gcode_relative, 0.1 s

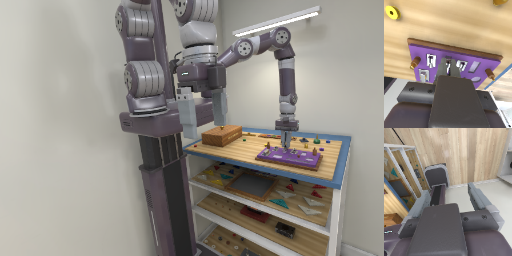R 332 -246 315, 0 0 -100, 0 -100 0, 94. L 318 395 61, 0 -10 -99, 100 1 0, 11. Base. Camera 567 -549 405, -66 72 -23, 75 65 -11

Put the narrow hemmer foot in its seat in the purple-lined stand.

T2 G91 G1 X-0.8 Y0.8 Z-1.5 A0.0 B0.0 C0.0 S7.2
